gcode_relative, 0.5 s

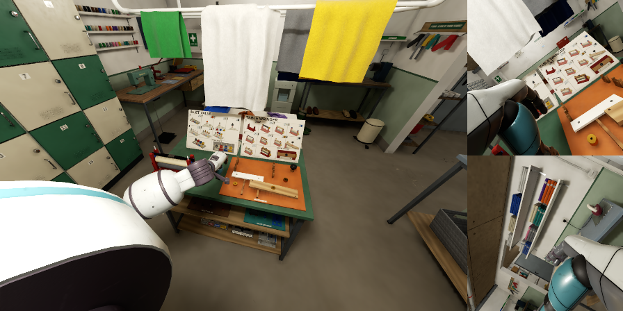R 396 -562 411, 91 39 15, 39 -92 3, 119, tips 21 -14 152, 30 130 154, 6 130 155. L 564 459 182, 33 20 -92, -85 -35 -38, 72, tips 21 -12 154, 30 -104 155, 5 -105 155. Base. Head 37 39. Camera 134 52 748, 62 47 -63, 61 -79 0

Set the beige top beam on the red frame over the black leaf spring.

T2 G91 G1 X53.6 Y-99.6 Z-30.3 A0.0 B0.5 C0.3 S72.3
